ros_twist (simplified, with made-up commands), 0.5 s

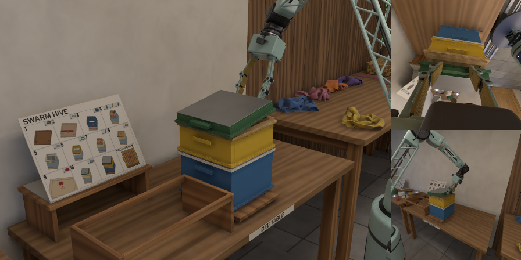R 734 -148 405, 0 51 -86, -100 0 0, 89. Base. Camera -290 1264 874, 64 -69 -34, -73 -68 -1

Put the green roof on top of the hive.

twist: {linear: {x: 0.000, y: -0.006, z: -0.006}, angular: {x: 0.00, y: 0.00, z: 0.00}}
gripper: {position: 0.074}
cmd_vel: {linear: {x: 0.000, y: 0.000}, angular: {z: 0.000}}
